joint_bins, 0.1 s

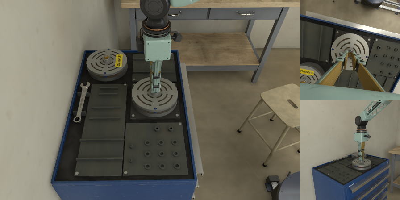R joints 13 50 70 0 61 162, 962 -217 85, 0 0 -100, -9 100 0, 16. Torso joints 163. Camera 991 469 763, -1 -67 -74, -100 1 0

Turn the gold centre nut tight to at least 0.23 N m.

128 128 128 128 128 130 45 128
